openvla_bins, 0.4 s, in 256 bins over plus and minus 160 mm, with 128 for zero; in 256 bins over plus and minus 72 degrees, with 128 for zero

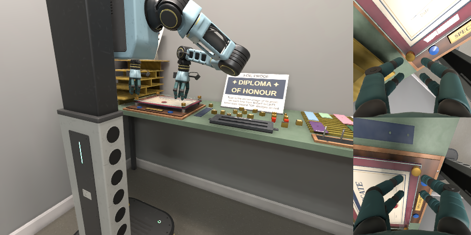R 23 -114 983, -10 94 31, -35 26 -90, 33, tips 19 -25 131, 19 25 131, -19 24 131, -19 -25 132. L -256 -155 1102, -10 96 26, 39 27 -88, 33, tips 18 25 131, 19 -25 131, -19 -25 131, -19 24 131. Base. Camera 1074, 2 -96 -29

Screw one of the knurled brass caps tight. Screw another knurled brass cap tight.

162 110 179 129 75 111 75 128 128 128 128 128 128 128 128 128 128 128 128 192 126 133 132 74 114 75 128 128 128 128 128 128 128 128 128 128 128 128 128 128 128
